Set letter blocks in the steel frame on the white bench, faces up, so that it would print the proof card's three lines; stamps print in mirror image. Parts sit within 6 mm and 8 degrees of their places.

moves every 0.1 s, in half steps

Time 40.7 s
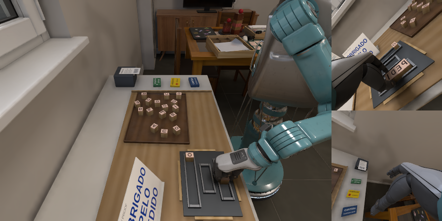C539 R528526481500600500415500553096t515488623i521606624m504606625e598493521 L543627322501600501600499499015t516475624i515436626m507455562e630585351

Lt500502500i500498500
L500500500499500502500t500503500i500497500
L500494500t500508500i500490500m500501504
L499484502500498500500t500505500m500502507
L492466510500494500500m499501508
L480454522500488500500m499501507
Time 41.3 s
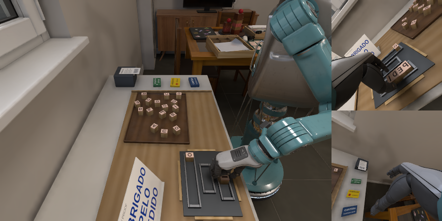C539 R528526481500600500415500553096t515488623i521606624m504606625e598493521 L542624323500600501600500501025t515481624i515426626m507457568e630584351

L458458548500474500500m499500505
L436472569500462500500e451546520
L424486584500454500500m500500502e426564531
L420494589500448500500e410566533
L417498590500446500500e399550521
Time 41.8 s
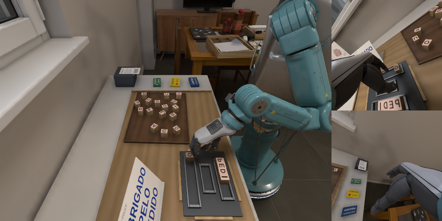C539 R528526481500600500415500553096t515488623i521606624m504606625e598493521 L527617342500600501594499535026t515481624i515425626m506457574e616596356

L417498590500446500500e387544526
L418500588499448502500e372546557
L417500590499448502500e366542583
L417498592498448499500
L417498592498448499500
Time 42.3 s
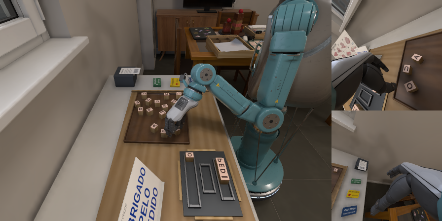C539 R528526481500600500415500553096t515488623i521606624m504606625e598493521 L505617366500600501567500575025t515481624i515425626m506457574e583606372

L417498590500448500500
L418498593500448500500
L418498593500448500500
L417500590499450502500
L420502589499452502500
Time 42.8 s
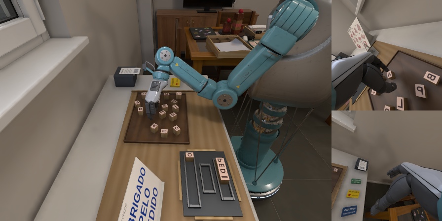C539 R528526481500600500415500553096t515488623i521606624m504606625e598493521 L485617388500600500529500596025t515481624i515425626m506457574e554599399

L424506584499454502500
L439516568500462500500
L456526552502472501500
L476524529502484501500
L491516512
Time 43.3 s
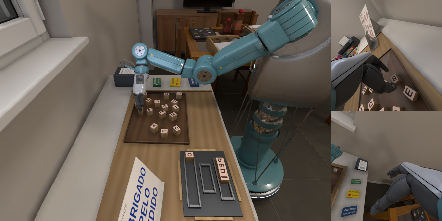C539 R528526481500600500415500553096t515488623i521606624m504606625e598493521 L469621406500600500494500600025t515481624i515425626m506457574e538582415

hold
L500504500500500500500
hold
hold
L501510498t500498500i500503500
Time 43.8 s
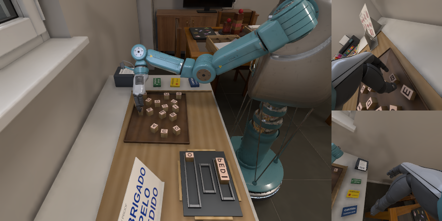C539 R528526481500600500415500553096t515488623i521606624m504606625e598493521 L469622407500600500493500600025t515481624i515425626m506457574e538582415

L501520498500498500500t500495500i500506500
L501526498
L498524499t500495500i500506500
L500516500t500496500i500506500
L500508500t500496500i500506500
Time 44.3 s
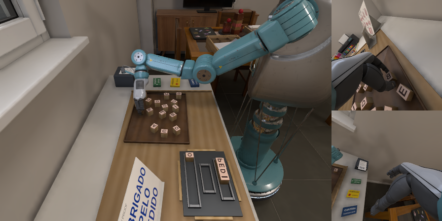C539 R528526481500600500415500553096t515488623i521606624m504606625e598493521 L469627406500600500492500600017t516476624i515431626m506457574e538582415

Lt500496500i500506500
Lt499496500i500506500
Lt500499500i500503499
Lt500495499i501507498m500500499
L500494500t501491498i502510497m500500497
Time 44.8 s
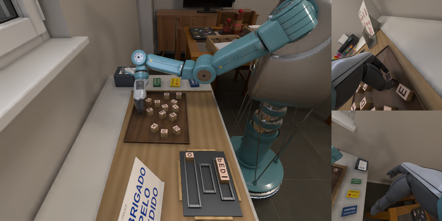C539 R528526481500600500415500553096t515488623i521606624m504606625e598493521 L469628406500600500493500600012t515474625i515436626m506457574e538582414

L500484500t501490497i501509497
L504462495502504501500t501489497i501510497m500500497
L510446487502510501500m500500497
L525446463500524500500m500500497
L544456438500542500500
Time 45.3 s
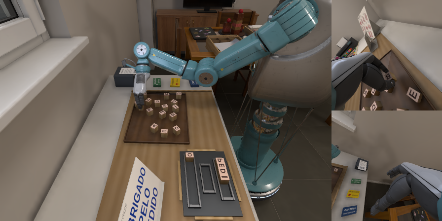C539 R528526481500600500415500553096t515488623i521606624m504606625e598493521 L471618403499600501501499600011t515473624i515437625m506457569e541587412

L562476415500556500500m500500497
L571490401498566499500
L574498398498570499500e595560383
L574498398500570500500m500500497e601542379
L574498398500570500500
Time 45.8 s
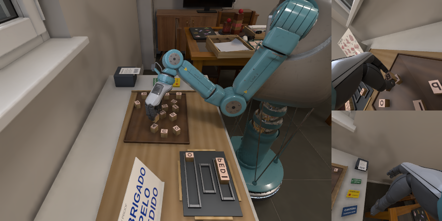C539 R528526481500600500415500553096t515488623i521606624m504606625e598493521 L489615378499600501556500583011t515473624i515437625m506457566e565604385

L574498398500570500500
L574500398499570497500m500499498
L574500400499570497500
L574502400500570500500
L570504403502568501500
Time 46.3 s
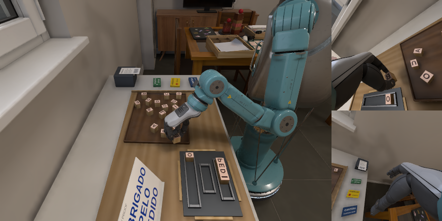C539 R528526481500600499415500553096t515488623i521606624m504606625e598493521 L509614351500600500595500532012t515473624i515437625m506456563e594601359

L559512420500556500500
L542518441500540500500
L523520468500522500500
L510514487500510500500
L503508497
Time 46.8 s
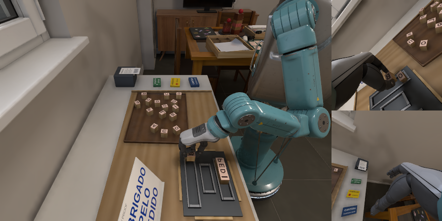C539 R528526481500600500415500553096t515488623i521606624m504606625e598493521 L518618337500600500600500500012t515473624i515437625m506456563e607595350

hold
hold
hold
L499506502503500499500
L499512504
L499520504
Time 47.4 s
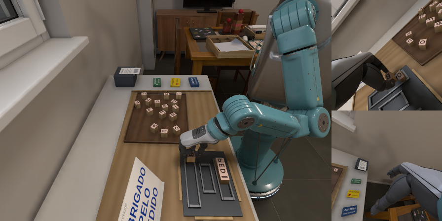C539 R528526481500600500415500553096t515488623i521606624m504606625e598493521 L518620337500600501600500500012t515473624i515437625m506456563e607595350

L501528503
L500532504
L500528504
L501520503
L499514502
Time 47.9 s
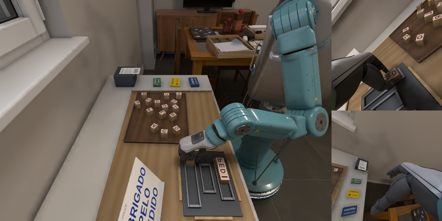C539 R528526481500600500415500553096t515488623i521606624m504606625e598493521 L518626338500600501600500500012t515473624i515437625m506456563e609596353

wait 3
Lt501495499i501505499
Lt501500500i500501500
Lt500501500i500499500
Lt500502500i500498500
Lt500502500i500498500
Lt500503500i500497500
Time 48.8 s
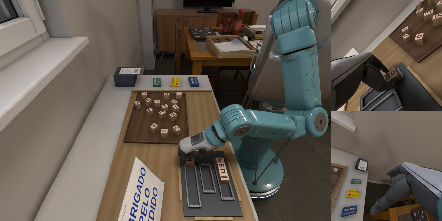C539 R528526481500600500415500553096t515488623i521606624m504606625e598493521 L518627338501600501600499500016t515476624i515434626m506456563e609597354

L501492498t500507500i500491500m500500503
L499482502t500505500i500491500m500501504
L497466514499496502500m500500506
L491452533500492500500m500500506
L481456565500490500500m500500506
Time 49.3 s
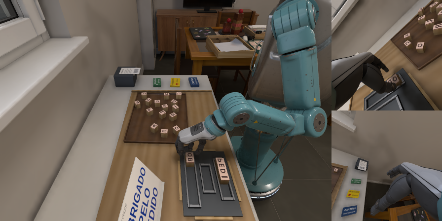C539 R528526481500600500415500553096t515488623i521606624m504606625e598493521 L517619343500600501600500504025t515481624i515425626m506456570e607597353

L472472594500488500500m500500505e460526530
L467488612500486500500m500500504e452532546
L464494619500486500500m500500502e447532552
L462498623500488500500e443528557
L462500623500488500500e439524556
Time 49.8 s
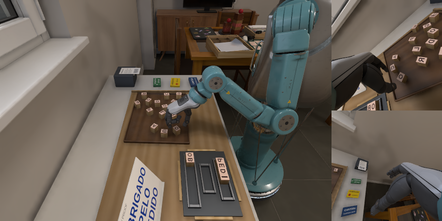C539 R528526481500600500415500553096t515488623i521606624m504606625e598493521 L508617374500600501599500516026t515481624i515425626m506456574e595604364

L462500623500488500500e435514539
L463500621500488500500e433510545
L464502619500488500500
L467506618500488500500e439504566
L473516597500488500500e451498543
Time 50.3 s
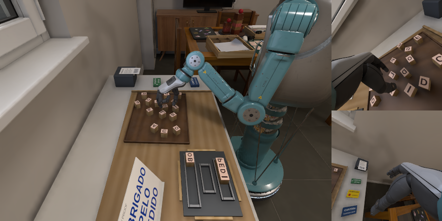C539 R528526481500600500415500553096t515488623i521606624m504606625e598493521 L499618405500600500596500527026t515481624i515425626m506456574e578607379

L479526569500488500500e472500532
L489524539
L496516516502498501500
L499508502
hold
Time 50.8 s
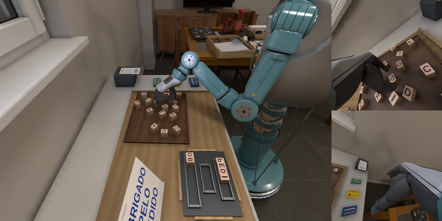C539 R528526481500600500415500553096t515488623i521606624m504606625e598493521 L497622412500600500595500532026t515481624i515425626m506456574e575607384

hold
hold
L500510500500498500500t500497500i500504500e501500492
L501518498t500495500i500506500e503498486
L501524498i500506500e507500488
L500524500t500496500i500506500
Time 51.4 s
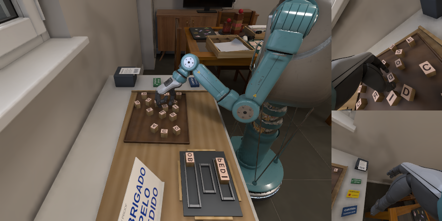C539 R528526481500600500415500553096t515488623i521606624m504606625e598493521 L497625412500600500595500532019t515477624i515430626m506456574e575607382

L500518500t500496500i500506500
Lt500496500i500506500
L500502500t500496500i500507500
Lt500496500i500507500
Lt500497499i500505498
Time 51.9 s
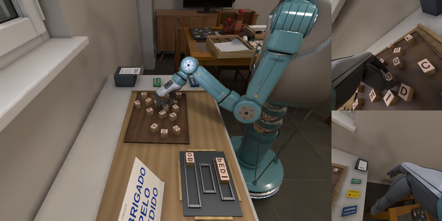C539 R528526481500600500415500553096t515488623i521606624m504606625e598493521 L497627412500600500595500532013t515474625i515436626m506456574e576607382

L500500500t500493498i501508497m500500497
L500492500t501490497i502509496
L501482498m500500497
L503460493500502500500t501489498i501509498m500500497
L510442480500504500500t501490498m500500497
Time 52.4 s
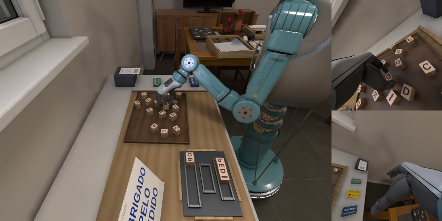C539 R528526481500600500415500553096t515488623i521606624m504606625e598493521 L497623411500600500595500532012t515473624i516437625m506456571e575607382

L525444452500506500500m500500497
L540458421500510500500
L551478398498510499500i502510497m500500497e556490417
L556492385498510499500e578478400
L558498381501510498500e595470406
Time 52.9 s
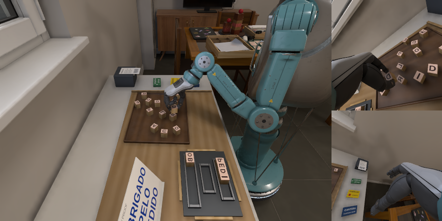C539 R528526481500600500415500553096t515488623i521606624m504606625e598493521 L507614390500600500597500524012t515473624i516437626m507456566e585604365

L559500382501510498500m500500497e605464425
L559500383500510500500
L559500382498510499500
L558500381498510499500
L558502381500510500500
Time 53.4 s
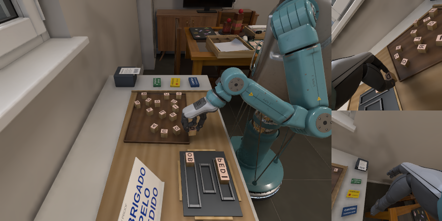C539 R528526481500600500415500553096t515488623i521606624m504606625e598493521 L523614359501600500599499514012t515473624i516437626m507456564e613592349

L559500382500510500500
L559500382500510500500
L559502382500510500500
L556504385500510500500e538468496
L549512403498510499500e521486502
